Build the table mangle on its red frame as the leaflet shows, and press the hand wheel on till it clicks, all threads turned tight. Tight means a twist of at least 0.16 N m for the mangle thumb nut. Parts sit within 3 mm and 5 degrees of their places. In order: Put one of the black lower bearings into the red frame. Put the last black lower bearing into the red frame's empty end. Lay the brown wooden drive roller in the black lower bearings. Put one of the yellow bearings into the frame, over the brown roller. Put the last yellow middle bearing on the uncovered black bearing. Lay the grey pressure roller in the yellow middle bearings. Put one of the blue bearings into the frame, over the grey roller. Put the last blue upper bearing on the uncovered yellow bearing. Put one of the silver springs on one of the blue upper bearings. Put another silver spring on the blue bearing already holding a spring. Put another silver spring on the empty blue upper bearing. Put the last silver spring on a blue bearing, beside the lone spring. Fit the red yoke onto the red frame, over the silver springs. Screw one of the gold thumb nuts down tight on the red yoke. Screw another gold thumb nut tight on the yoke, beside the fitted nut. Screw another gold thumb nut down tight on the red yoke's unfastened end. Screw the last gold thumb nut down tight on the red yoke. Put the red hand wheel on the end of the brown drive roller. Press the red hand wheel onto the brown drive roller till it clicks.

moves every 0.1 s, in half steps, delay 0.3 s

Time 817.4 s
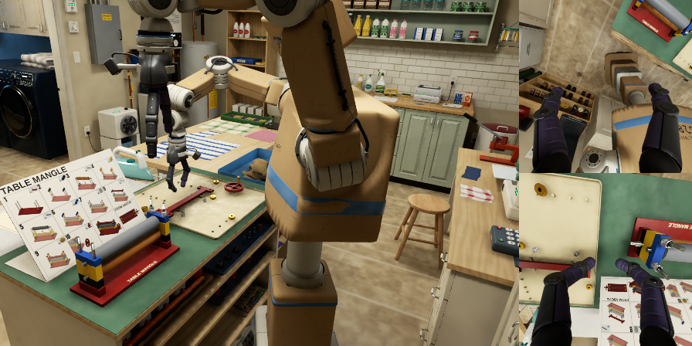C522 R436632545500600499459499409030t500477646i500523646e468538579 L457548414500600500496500600126t500575646i500426647e514484396

R526526601500494500500
R526526601503496499500
R524526600503496499500e543530542
R524528600502494501500e545536539
R525528596502494501500e542530532
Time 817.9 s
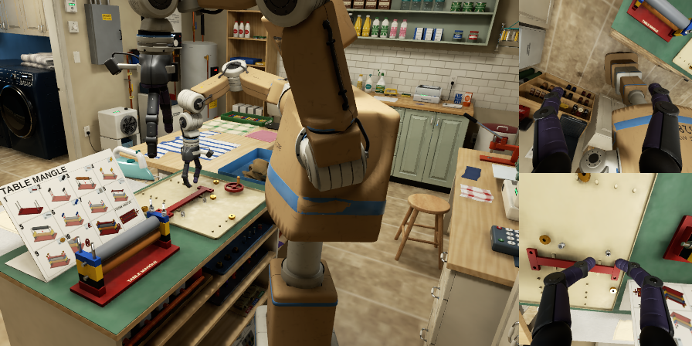C522 R443640573500600499464499407030t500477646i500523646e481543597 L457547414500600500496500600126t500575646i500426647e513484396

R523538586502496501500e531532522
R517548569502496501500e517536510
R511556543e500532500
R506554517
R503532502
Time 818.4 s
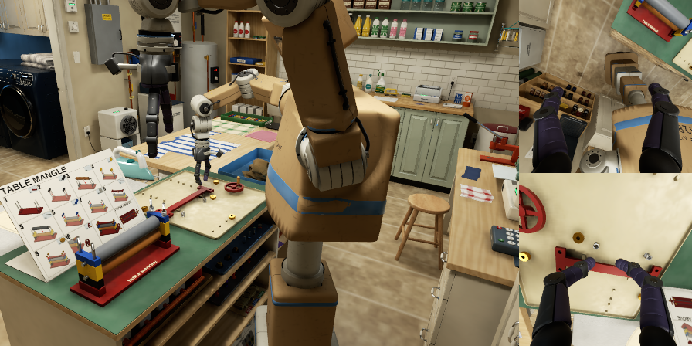C522 R448650599500600500468500405030t500477646i500523646e493551608 L457547414500600500496500600126t500575646i500426647e513484396

hold
hold
hold
hold
hold
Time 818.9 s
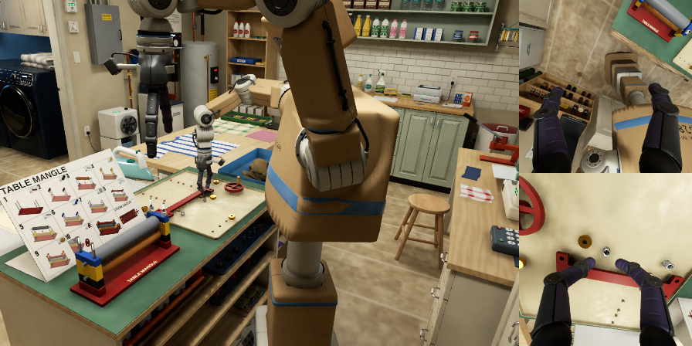C522 R449659603500600501469501405030t500477646i500523646e493556607 L457548414500600500496500600126t500575646i500426647e513484396

R500496496
R501494494
R501494494
hold
hold
hold
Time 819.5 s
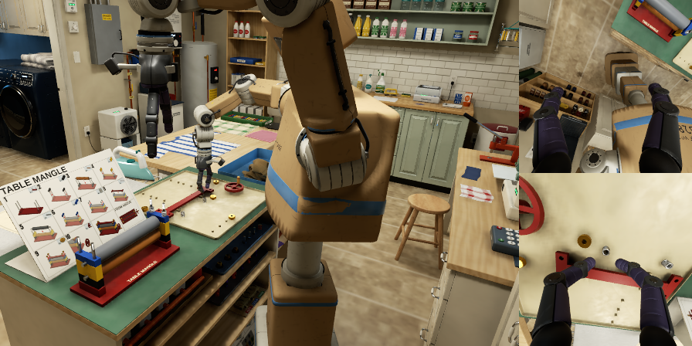C522 R449659602500600501469501405030t500477646i500523646e493556607 L457548414500600500496500600126t500575646i500426647e513484396

hold
hold
R504496497
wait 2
R503508499
R502528501
R503538499
R501538498
R503538499499500502500
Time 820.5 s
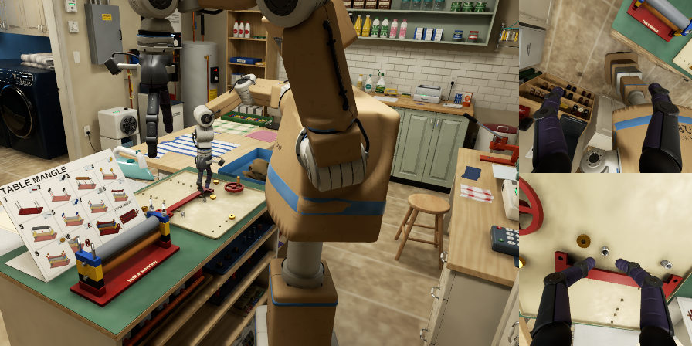C522 R449660602500600501469500405030t500477646i500523646e493557607 L457547414500600500496500600126t500575646i500426647e513484396

R503532499
R504522497500500500500
hold
hold
hold
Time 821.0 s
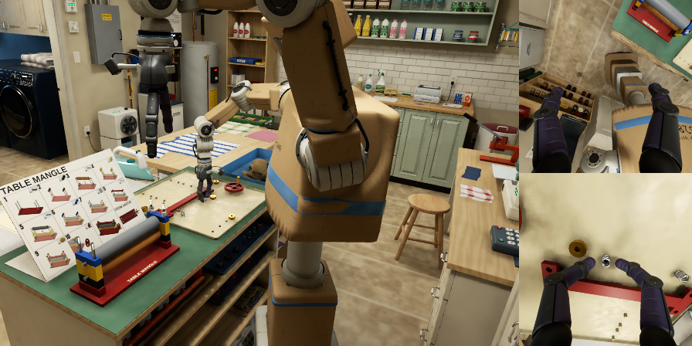C522 R449671603500600500469500405030t500477646i500523646e490563604 L457548414500600500496500600126t500575646i500426647e513484396

hold
R500496500t500505500i500495500
R500494500
Rt500505500
Rt500505500i500495500
Rt500505500i500495500
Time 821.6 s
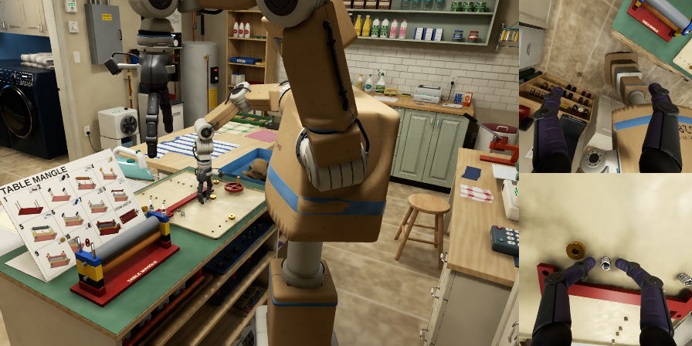C522 R449672603500600500469500405025t500479646i500521646e489563604 L457547414500600500496500600126t500575646i500426647e513484396

Rt500505500
Rt500505500i500498500
R503498499t500503498i500495498
Rt500506497i500489496
R504492497t500508495i500484493
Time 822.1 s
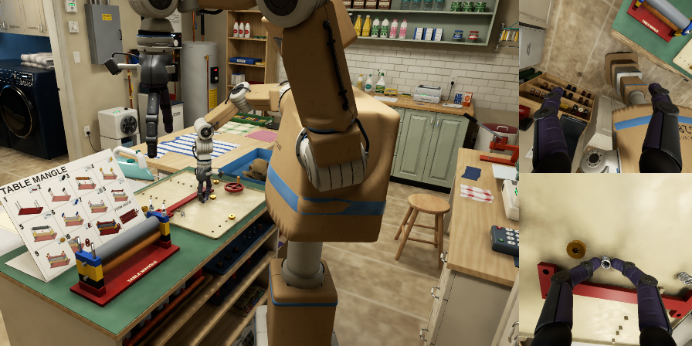C522 R449672603500600500469500405014t500485646i500516647e489563604 L457547414500600500496500600126t500575646i500426647e513484396

R502462497t500509496
R502430497i500486494
R501408494
R498402487500500500500e511452513
R487412465500504500500
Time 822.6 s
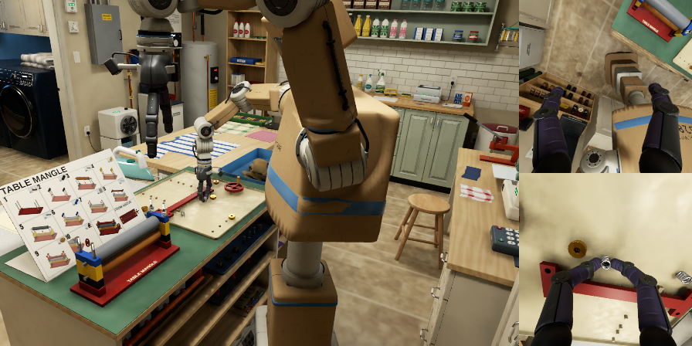C522 R449669603500600500469500405011t500487645i500514646e490562605 L457548414500600500496500600126t500575646i500426647e513484396

R473432442500508500500
R462450420501510498500
R456460410499510497500
R454464406498512499500t500506498i500491497
R455466404500514500500t500504499i500494498
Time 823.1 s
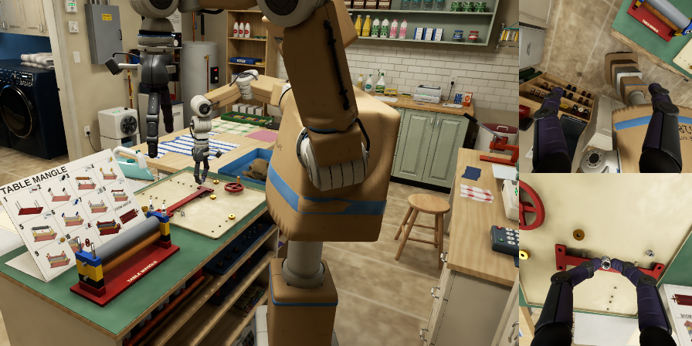C522 R445647596499600500466500406011t500487645i500514646e492551607 L457547414500600500496500600126t500575646i500426647e513484396

R456466402500512500500
R457466405498512499500e441478429
R455464404500512500500i500494498e443470418
R456466407500512500500e449476415
R455466404499512502500e455478409
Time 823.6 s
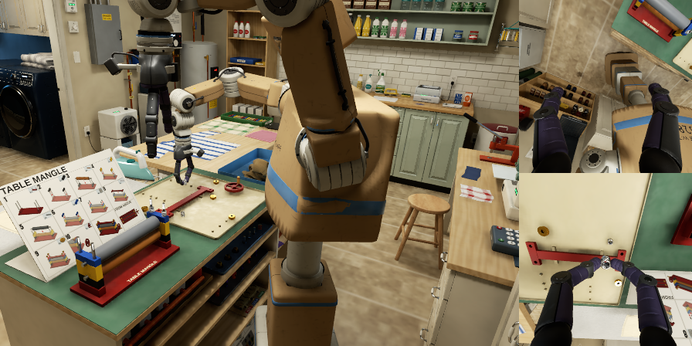C522 R432639572500600500456500410012t500486646i500514646e477548594 L457548414500600500496500600126t500575646i500426647e513484396

R455464404499512502500e459476400
R456464407499512502500
R459466409499512502500
R465472423500510500500
R474478440500508500500
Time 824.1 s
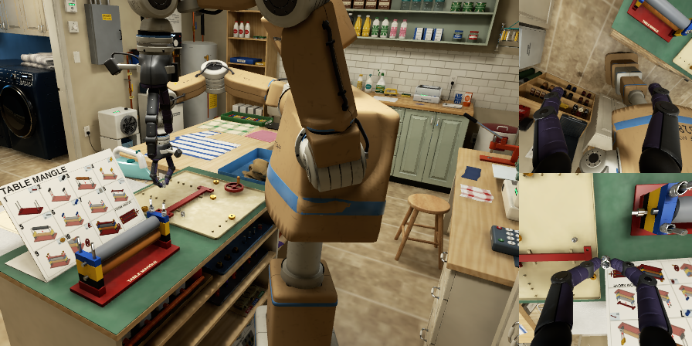C522 R418629544500600500445500416012t500486646i500514646e462540565 L457547414500600500496500600126t500575646i500426647e514484396

R486486467
R499494490
R505498503501500503500
hold
hold
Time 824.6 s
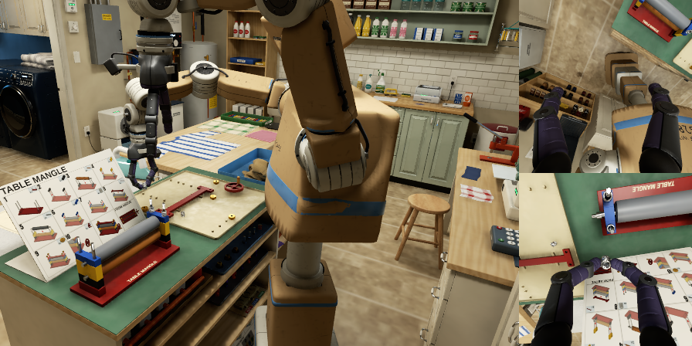C522 R410624528500600500439500421012t500486646i500514646e459540548 L457548414500600500496500600126t500575646i500426647e514484396

hold
hold
hold
R507500504
hold
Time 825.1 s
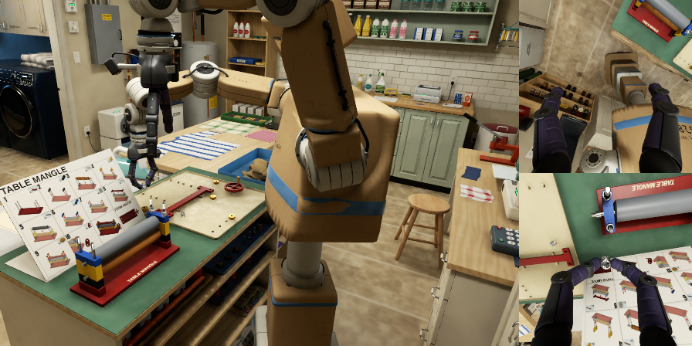C522 R410624528499600500439500421012t500486646i500514646e459540548 L457547414500600500496500600126t500575646i500426647e514484396

hold
hold
hold
B502503502
B508512507
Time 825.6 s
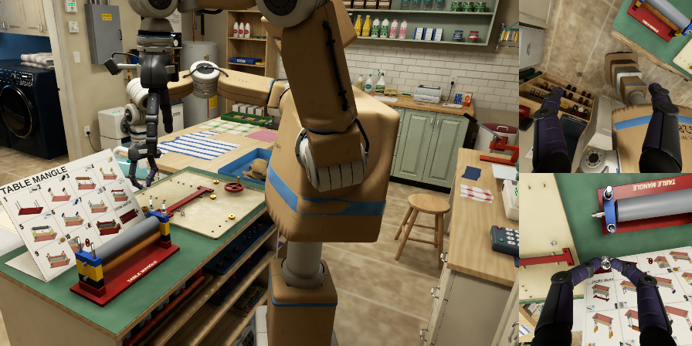C522 R410624528499600500439500421012t500486646i500514646e459540549 L457548414500600500496500600126t500575646i500426647e514484396

B516525514
R500498491 B524536521
B529543526
B532549530
B532550530
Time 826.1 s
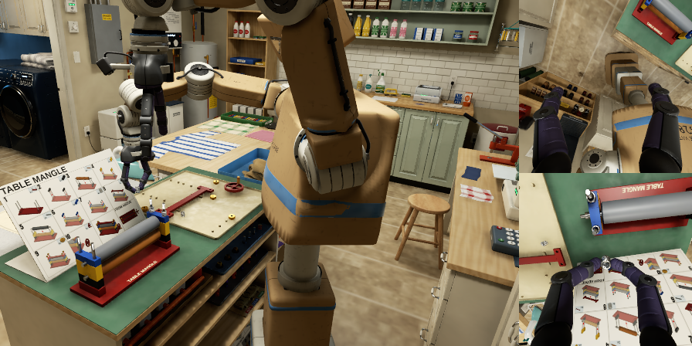C522 R403624514499600500442499418012t500486646i500514646e451541535 L454547402500600500493500600126t500575646i500426647e510484385

R508494507500500500500 B530547528
B526540524
B521532519
B514521513
hold
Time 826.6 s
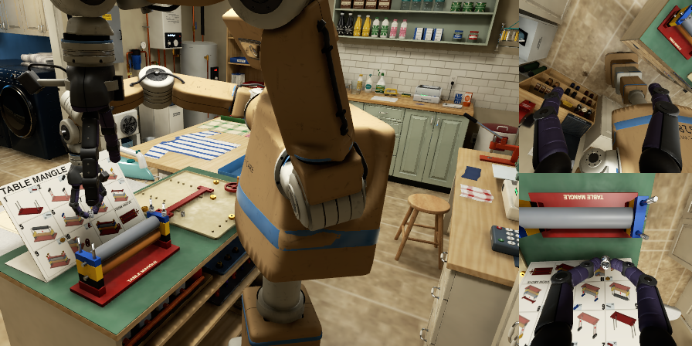C522 R385624476500600501451500413012t500486646i500514646e434540507 L447548368500600500483500599126t500575646i500426647e507484361

R508498511
hold
hold
hold
R503500495500500500500
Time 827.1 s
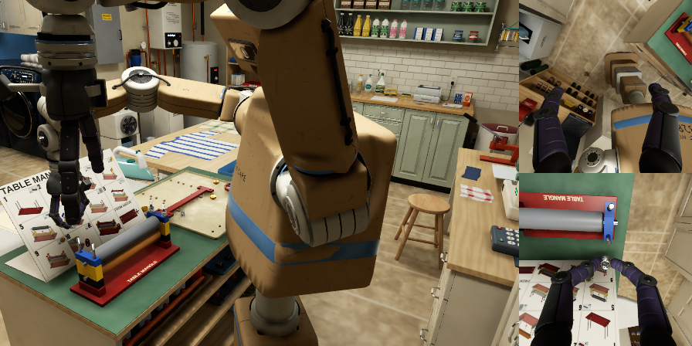C522 R381624465499600500453500412012t500486646i500514646e426540493 L447547360500600500480500598126t500575646i500426647e506484350

hold
R505496503
hold
hold
hold
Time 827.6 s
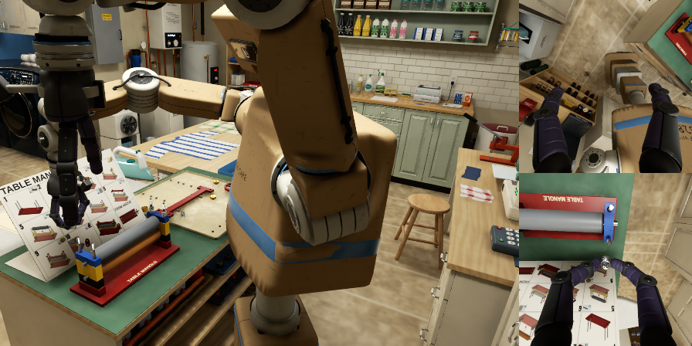C522 R381624464500600500453500412012t500486646i500514646e427540493 L446548359500600500480500598126t500575646i500426647e505484350

hold
hold
hold
hold
R516504488
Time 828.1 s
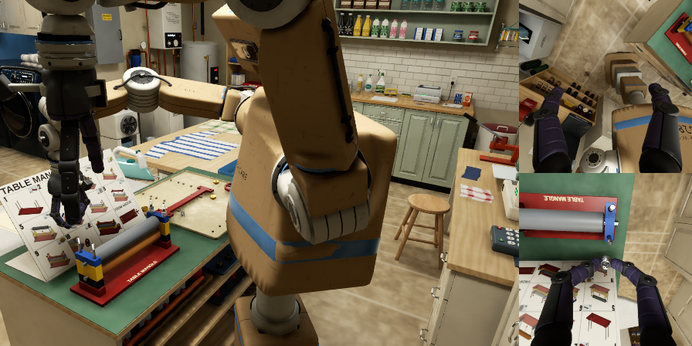C522 R381624464500600500453500412012t500486646i500514646e427540493 L446548359500600500480500598126t500575646i500426647e505484350

R526512478e500502496
R527516481e500502496
R517516489
R510522494
R505524498
R503532502
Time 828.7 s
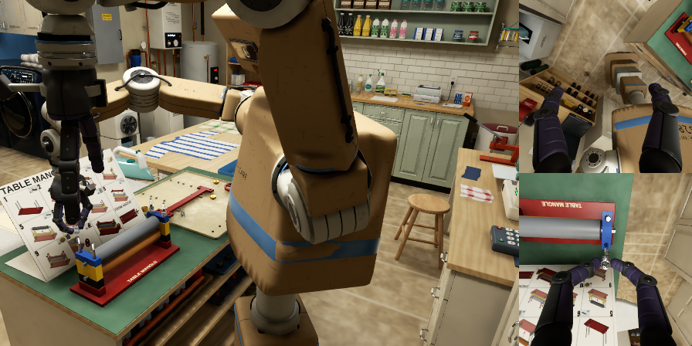C522 R385626461500600500453500412012t500486646i500514646e427540493 L446548359500600500480500598126t500575646i500426647e505484350

R503538502
R503540502
R503534502
R503520502
hold
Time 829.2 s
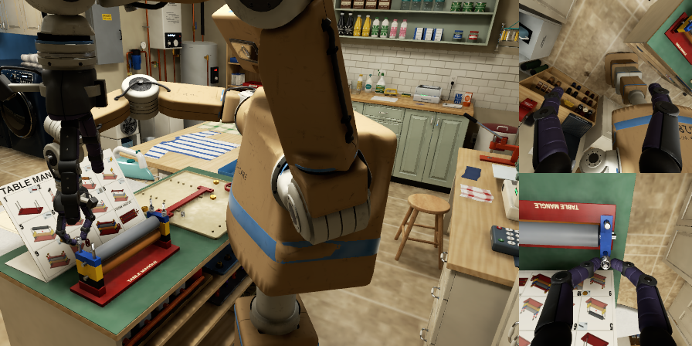C522 R386635460500600500453500412012t500486646i500514646e426546492 L446548359500600500480500598126t500575646i500426647e505484350

R504498500
hold
Rt500503499i500496499
R503494502t500501500i500498500
R503488502t500499500i500501500
R503464502t500497500i500503500
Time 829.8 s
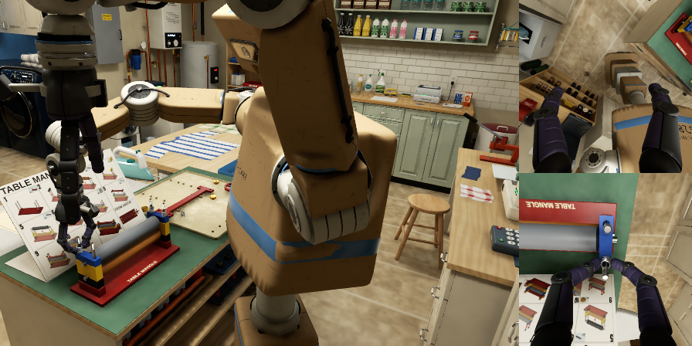C522 R385640460500600500453500412012t500486646i500514646e426549492 L446548359500600500480500598126t500575646i500426647e505484350

R505438503t500495500i500505500
R508426514t500492500i500508500
R512434527i500505500
R519468556i500503500e504464555
R525502583
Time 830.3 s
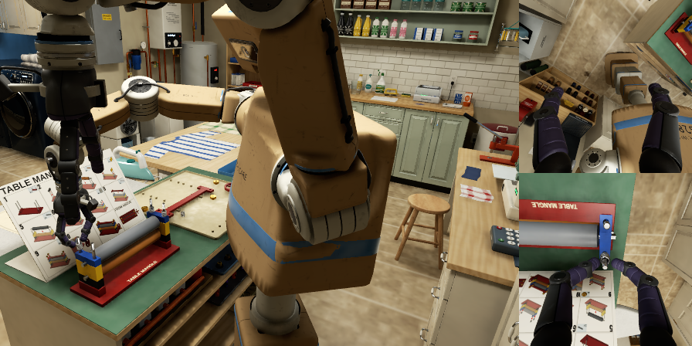C522 R385633460499600500453500412018t500483646i500517647e426545493 L446548359500600500480500598126t500575646i500426647e505484350

R529522596
R530528599
R532532600
R531530597
R531528597
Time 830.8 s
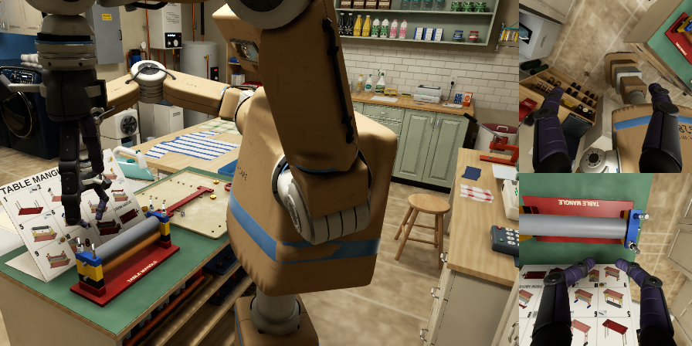C522 R390628476499600500453499412030t500476646i500523647e427538512 L446548359500600500480500598126t500575646i500426647e505484350

R531528597
R531530597
R529530596
R530530599
R531528597
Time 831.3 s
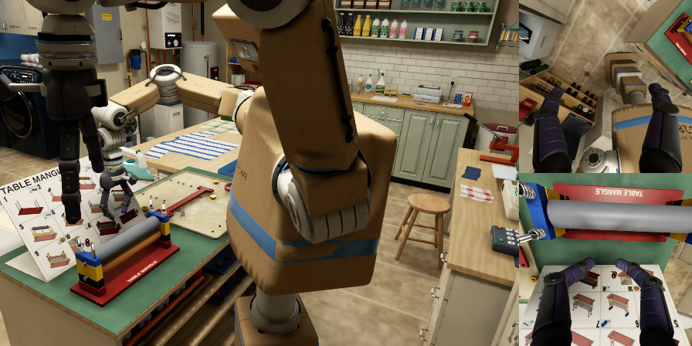C522 R398637503499600500453499412030t500476646i500523647e435543536 L446547359500600500480500598126t500575646i500426647e505484350

R532526595
R536524596e548526549
R543518592e554528546
R550512592e562518546
R556506588
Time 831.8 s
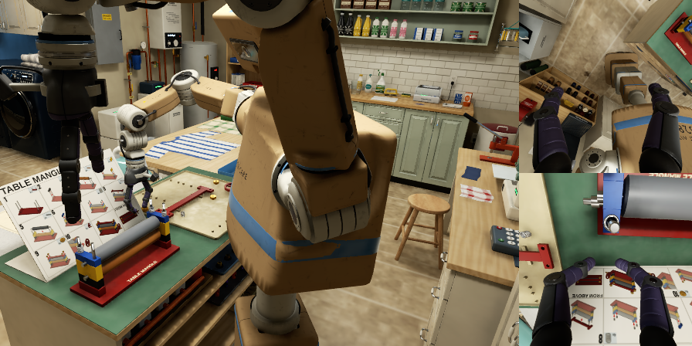C522 R406645530500600499453499412030t500476646i500523647e447548553 L446547360500600500480500598126t500575646i500426647e505484350

R563502585
R566498580
R564500579
R555514569
R543530554
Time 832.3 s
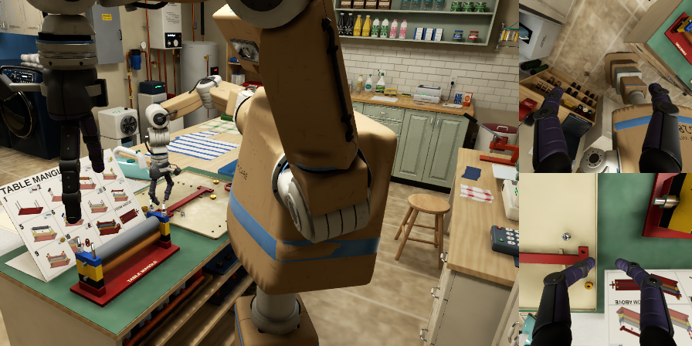C522 R421649557500600499453499412030t500476646i500523647e470554568 L446547360500600500480500598126t500575646i500426647e505484350

R526542531
R514546512
R506528501
R504506497
hold
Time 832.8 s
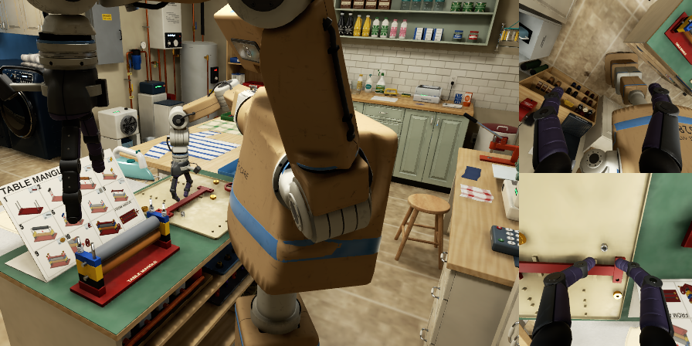C522 R432656571500600499453499412030t500476646i500523647e477556571 L446547360500600500480500598126t500575646i500426647e505484350

hold
R503496499
hold
hold
hold
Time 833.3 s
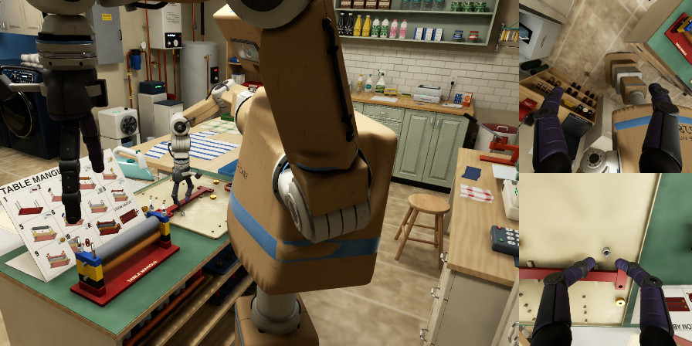C522 R432660572500600500453500412030t500476646i500523647e476556570 L446547360500600500480500598126t500575646i500426647e505484350

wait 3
R499514497
R499530497501500498500
R499536497
R500536496e477516487
R502532497
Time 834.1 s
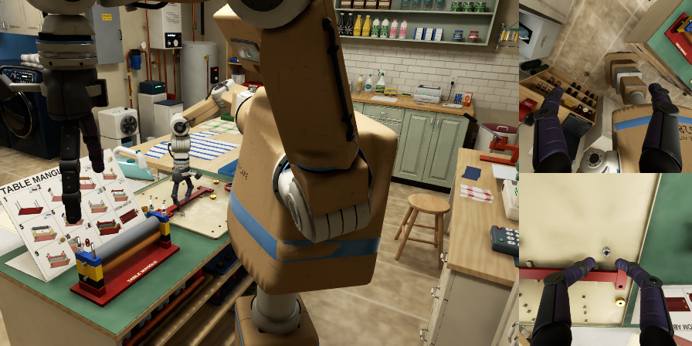C522 R432661572500600500453500412030t500476646i500523647e475556570 L446547360500600500480500598126t500575646i500426647e505484350

R504526500
R503514499
hold
R502496497
hold
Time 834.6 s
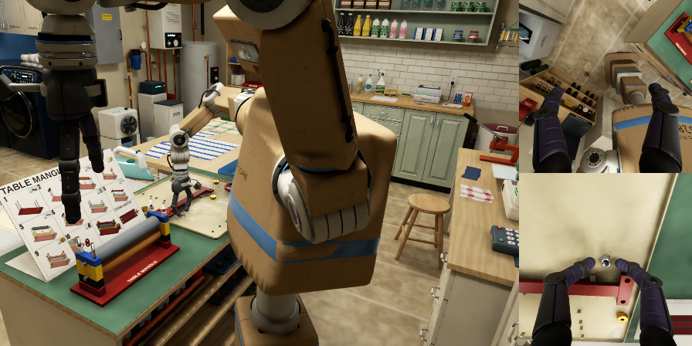C522 R432671571501600500453501412030t500476646i500523647e468560567 L446547360500600500480500598126t500575646i500426647e505484351

Rt500505500i500495500
R503496499499500502500
Rt500505500i500495500
R501496498t500505500i500495500
R501496498t500505500i500495500
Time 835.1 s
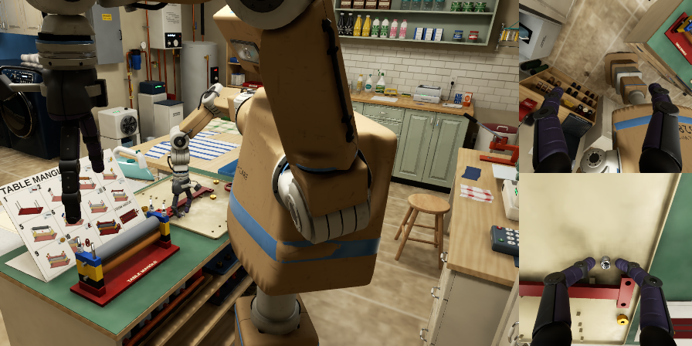C522 R432672571501600500453500412028t500477646i500522647e468560567 L446548359500600500480500598126t500575646i500426647e505484351

Rt500505500i500495500
Rt500503500i500497500
Rt500504498i500494497
R504492497t500507497i500488495
R504464497t500510495i500485493
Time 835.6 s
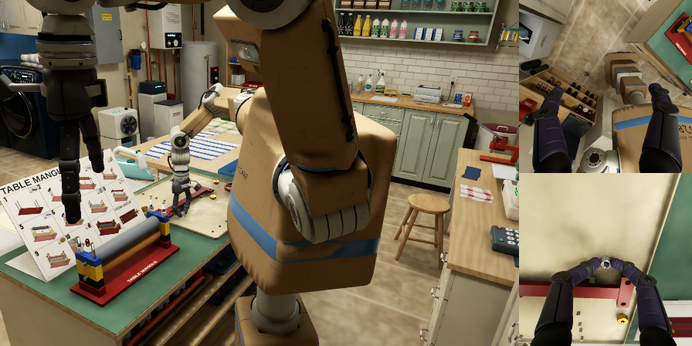C522 R432672571500600500453500412013t500485647i500515647e468560567 L446548360500600500480500598126t500575646i500426647e505484351

R503432499
R502412497t500510496
R497408489i500486494
R482426471
R464450453
R448472432
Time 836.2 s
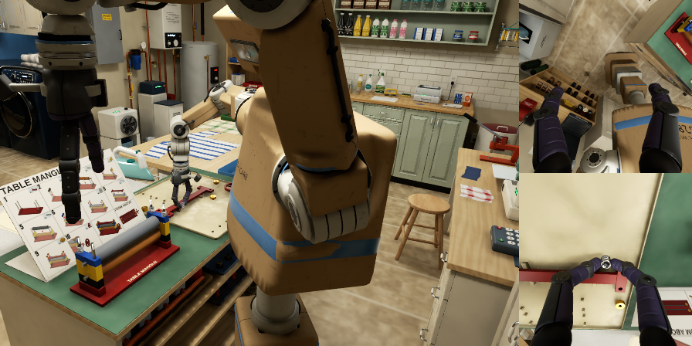C522 R431658571499600500453499412011t500486645i500514646e477556571 L446547360500600500480500598126t500575646i500426647e505484351

R443486421t500508497i500488495
R446484413t500505498i500492497
R451476411t500504499i500494498
R460466411
R466460408
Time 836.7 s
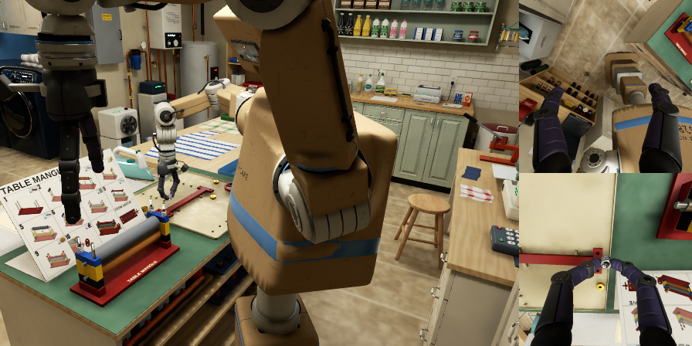C522 R419648556500600500453500412011t500486646i500514646e464555565 L446548359500600500480500598126t500575646i500426647e505485351

R473454409e447476459
R472450407e446458454
R473450408e447450448
R473450408e447454439
R476452407e452454434
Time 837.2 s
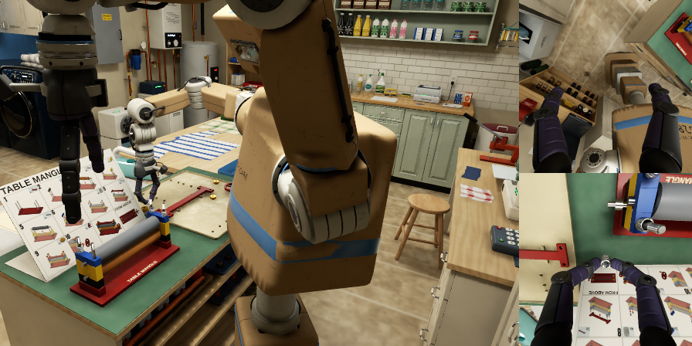C522 R409640534500600500453500412012t500486646i500514646e452551558 L446547360500600500480500598126t500575646i500426647e505484350

R478458408e455460429
R479464406e459472429
R482472401e459486422
R488482397e462492420
R491490397e469482412
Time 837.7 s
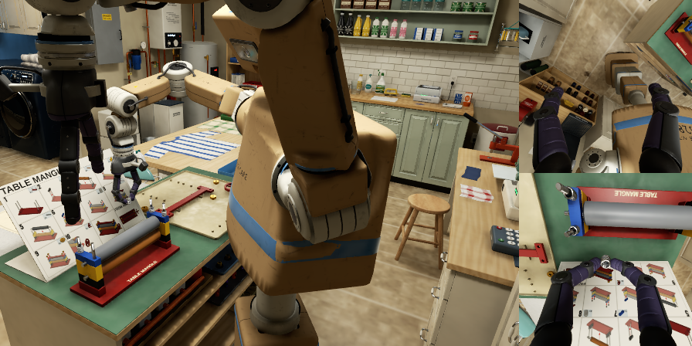C522 R401628509500600500453500412012t500486646i500514646e439539542 L446548359500600500480500598126t500575646i500426647e505484350

R490494394e473484405
R492494395t500505498i500493498
R495496394i500494498
R494496396
R494498412i500493498
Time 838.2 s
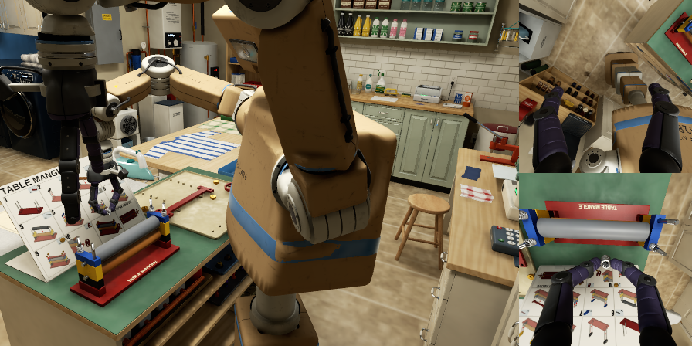C522 R396624482500600500453500412012t500486646i500514646e430534519 L446548359500600500480500598126t500575646i500426647e505484351

R496498436
R501498466
R503496490
hold
R502496501499500502500
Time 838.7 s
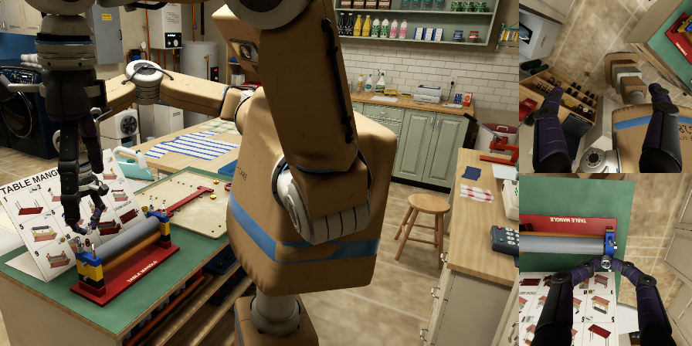C522 R394624457501600500453501412012t500486646i500514647e427536496 L446548359500600500480500598126t500575646i500426647e505484350

R502498501
hold
hold
hold
hold
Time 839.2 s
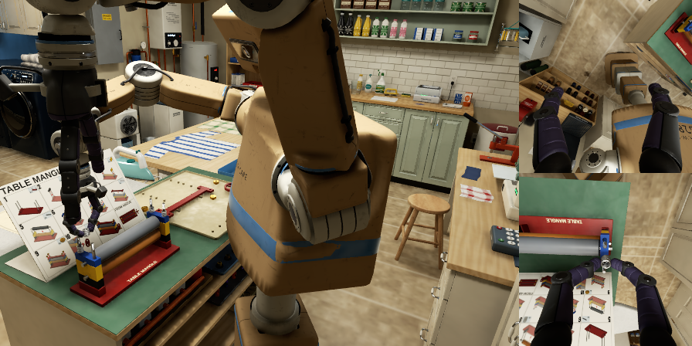C522 R394624455500600500453500412012t500486646i500514647e427536495 L446547359500600500480500598126t500575646i500426647e505484350

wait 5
R516506495
R527514492
R523516495
R512518500
R504522500
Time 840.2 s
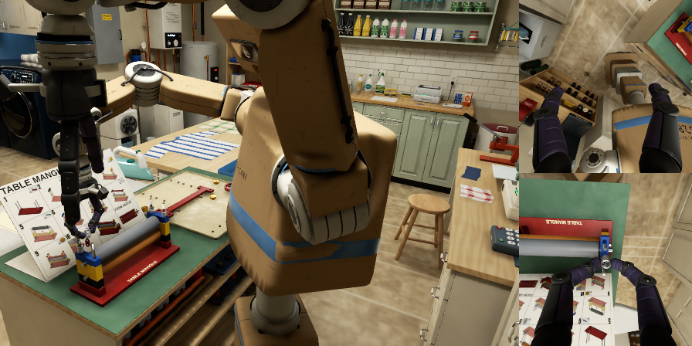C522 R396626455499600500453500412012t500486646i500514647e427537496 L446548359500600500480500598126t500575646i500426647e505484350

R502526501
R503532502
R503536502
R503536502
R502532501e499518490
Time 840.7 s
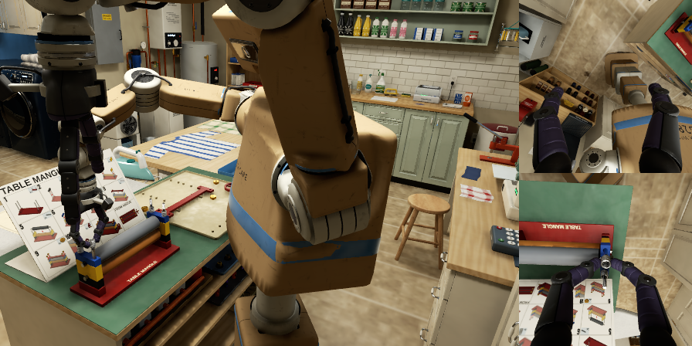C522 R397632454500600500453500412012t500486646i500514647e426541496 L446548359500600500480500598126t500575646i500426647e505484350

R504518500
hold
R503498502
hold
hold
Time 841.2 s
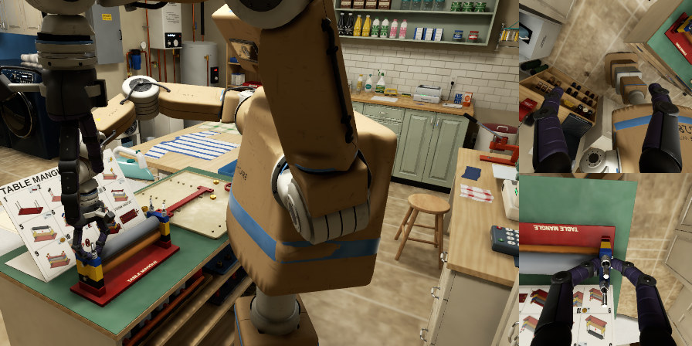C522 R397640454500600500453500412012t500486646i500514647e426546494 L446548359500600500480500598126t500575646i500426647e505484350

hold
R502496501
R501496498
hold
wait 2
R503494502t500502499i500496499
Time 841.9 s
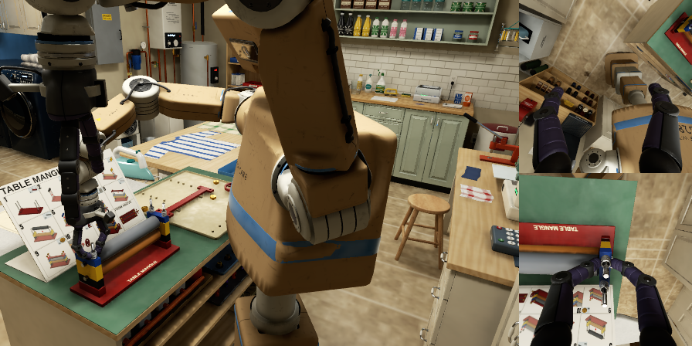C522 R397640454500600500453500412012t500486646i500514647e426546494 L446548359500600500480500598126t500575646i500426647e505484350

R503488502t500499500i500499500
R502462501t500498500i500502500
R503434504t500496500i500504500
R505422516500496500500t500490500i500511500
R506426535501488498500t500487500i500513500
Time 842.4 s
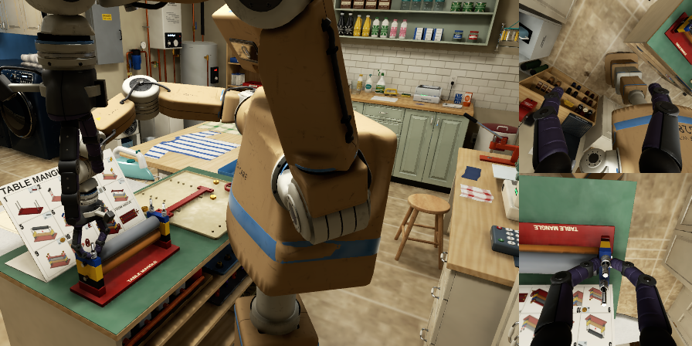C522 R397639454500600500453500412013t500485646i500515647e426545494 L446548359500600500480500598126t500575646i500426647e505484350

R506452567501480498500
R509480594501474498500e511474579
R509494608500468500500
R509498612500466500500
R509498612501468498500
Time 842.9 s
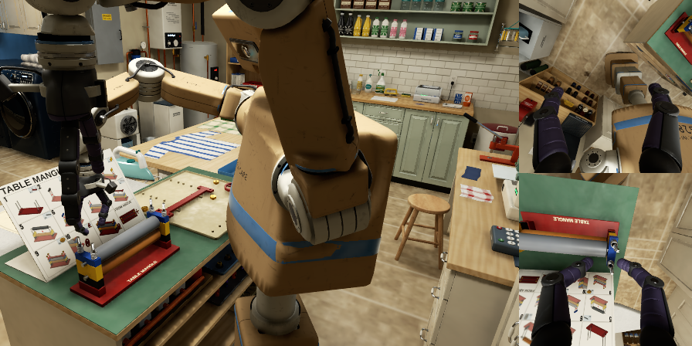C522 R398623464499600500463500407040t500471646i500528647e428533509 L446548359500600500480500598126t500575646i500426647e505484350

R510498611501468498500
R510498611503466499500
R510500611502466501500
R512504607502468501500e537500562
R514512606503468499500e535508556
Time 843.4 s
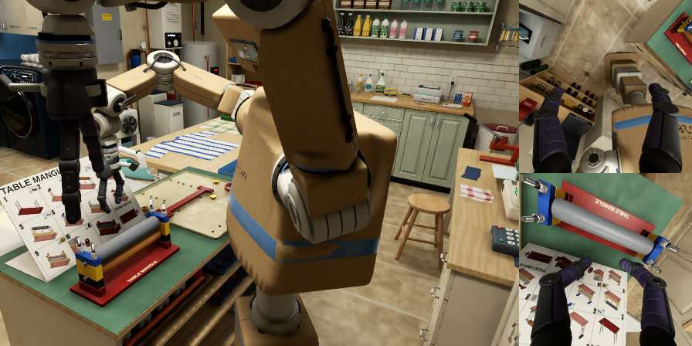C522 R399622491500600499490499401042t500470646i500529647e434532529 L446547359500600500480500598126t500575646i500426647e505484350

R515522600503470499500e533528555
R519534597502470501500
R522542597502470501500e535542549
R523544595502470501500e532542541
R525548596502470501500e534540537
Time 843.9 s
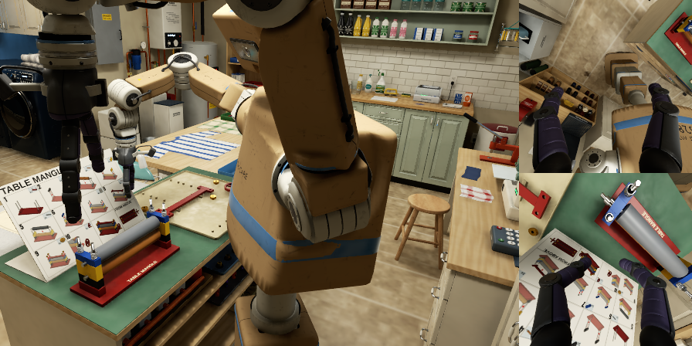C522 R402626521500600499520499402042t500470646i500529647e445535547 L446547360500600500480500598126t500575646i500426647e505484350

R525550596502470501500e531544531
R525548596502470501500e528540524
R526544597502470501500e527536522
R532534595502468501500e528530520
R536526596502468501500e527526517
